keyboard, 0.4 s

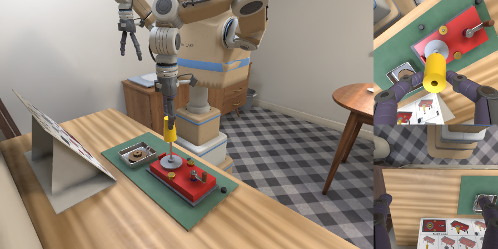R -252 184 1021, 0 100 0, 68 0 -73, 126, tips 0 -74 146, 0 74 147. L -55 309 605, 0 100 2, 26 2 -97, 28, tips 0 21 146, 0 -23 146. Base. Camera 522, 0 47 88, 100 0 0

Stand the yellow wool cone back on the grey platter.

L> f45 x15
